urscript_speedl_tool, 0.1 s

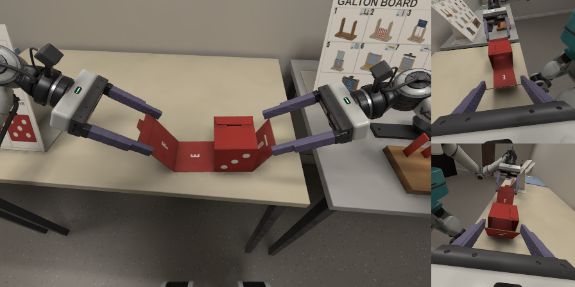R 131 334 303, -91 42 -1, -2 -1 100, 100. L -147 331 300, 79 61 1, 1 1 -100, 100. Base. Head 0 52. Camera 434, 0 78 62, 100 0 0

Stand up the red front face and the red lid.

speedl(in_tool([0.045, -0.002, 0.080, 0.06, 0.40, -0.03]), a=5) # right
rq_move(70) # right
speedl(in_tool([0.080, 0.002, 0.056, 0.01, 0.11, 0.02]), a=5) # left
rq_move(70) # left
set_base([0.000, 0.000, 0.00])
set_head([0.00, 0.00])
